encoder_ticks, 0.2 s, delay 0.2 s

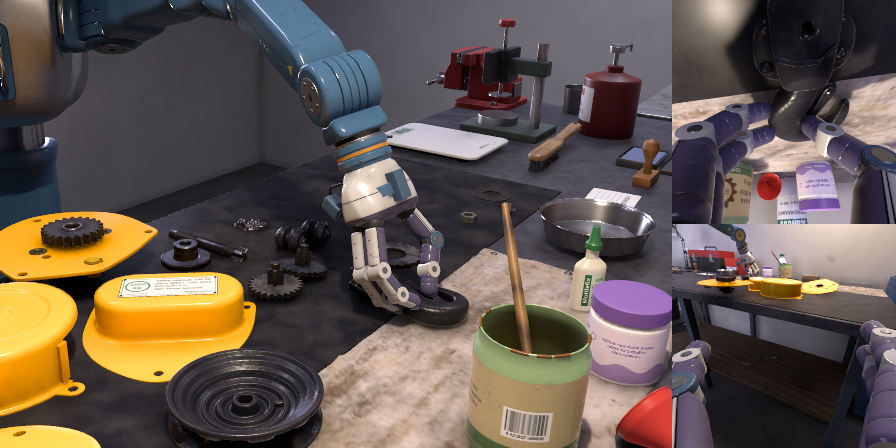R joints 107 41 59 66 -95 -52, 618 -341 964, 33 94 -5, 94 -32 10, 126, tips 0 -75 146, 12 74 147, -12 74 147. L joints 114 29 42 156 42 107, 727 573 931, 36 30 -88, -55 83 6, 23, tips 0 24 143, 12 -18 145, -12 -15 144. Torso joints 685. Camera 1458 341 1305, -91 18 -36, 18 98 3
3266,2515,2719,2797,971,1458,126,0,-75,146,12,74,147,-12,74,147,3342,2375,2527,3825,2529,3270,23,0,24,143,12,-18,145,-12,-15,144,685

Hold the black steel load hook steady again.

3265,2514,2716,2798,969,1459,126,0,-75,146,12,74,147,-12,74,147,3358,2379,2536,3823,2540,3270,62,0,41,145,12,-41,146,-12,-40,146,685
